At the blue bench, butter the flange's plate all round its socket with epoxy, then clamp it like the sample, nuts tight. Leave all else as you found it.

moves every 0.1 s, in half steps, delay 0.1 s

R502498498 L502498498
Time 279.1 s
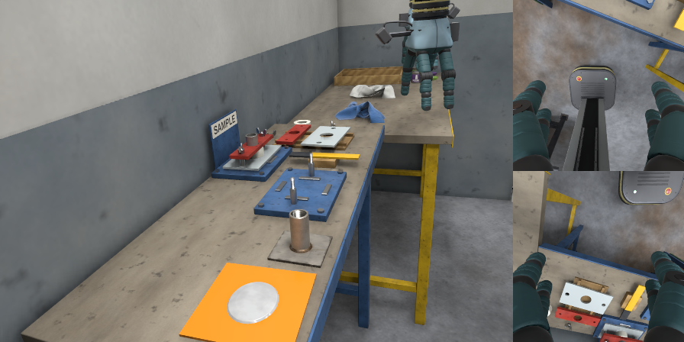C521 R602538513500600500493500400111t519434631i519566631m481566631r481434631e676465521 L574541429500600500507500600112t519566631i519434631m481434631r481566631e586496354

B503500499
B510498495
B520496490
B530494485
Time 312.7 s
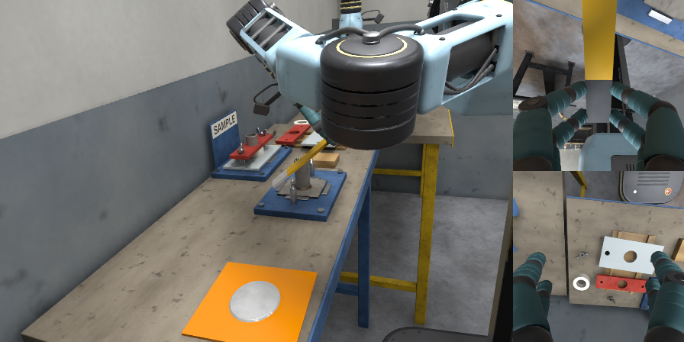C521 R565537548500600500472500404111t519434631i519566631m481566631r481434631e640465540 L529547411558581496507500600021t518519630i519481630m481481631r481519630e525518341

L505506572500540492500t500481493i500530485r500468482e452472594
L503528566500538492500e462474590
L501546556500532492500e472478581
L500554536502522494500e483482557
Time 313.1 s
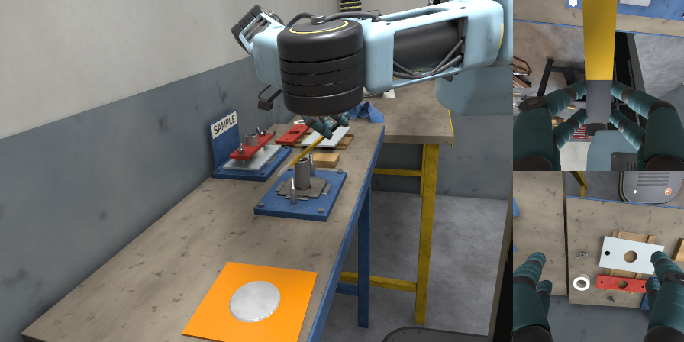C521 R565537548500600500472500404111t519434631i519566631m481566631r481434631e640465540 L530551425560577479533500594021t518519630i519481630m481482631r481519630e515513362

L499550518e491484530
L500534504
hold
hold
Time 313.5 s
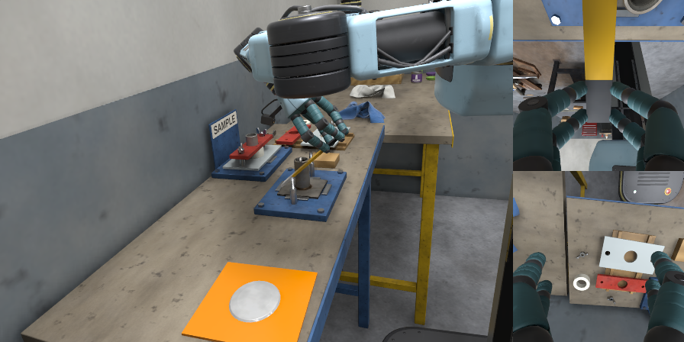C521 R565537548500600500472500404111t519434631i519566631m481566631r481434631e640466540 L530558427560577476538499593021t518519630i519481630m481482631r481519630e514511365

hold
hold
hold
hold
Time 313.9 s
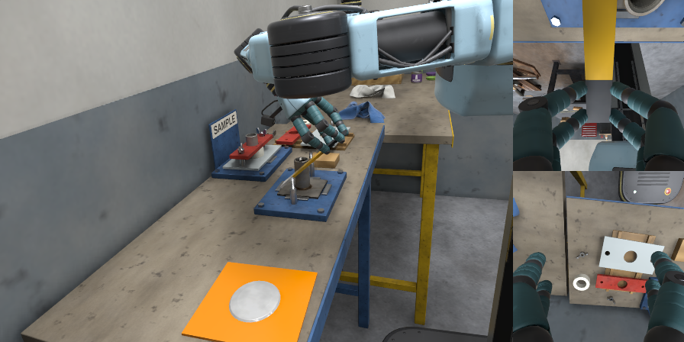C521 R565537548500600500472500404111t519434631i519566631m481566631r481434631e640466540 L530558427560577477537499593021t518519630i519481630m481482631r481519630e514511365

L502498496
hold
hold
hold
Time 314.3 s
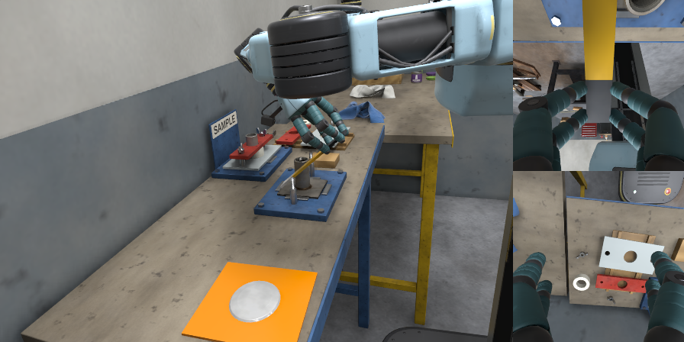C521 R565537548500600500472500404111t519434631i519566631m481566631r481434631e640466540 L530557427560577477537499593021t518519630i519481630m481482631r481519630e514511365

L502512498
L502524498
L502532498
L504532496
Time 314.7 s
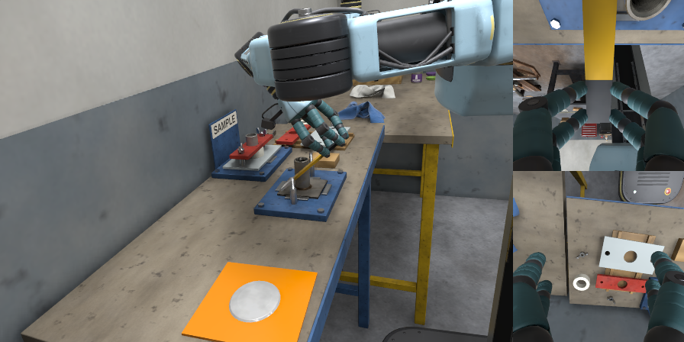C521 R565537548500600500472500404111t519434631i519566631m481566631r481434631e640466540 L530561427560577477537499593021t518519630i519481630m481482631r481519630e514513365

L518522491
L533510484
L547504480
L553500477
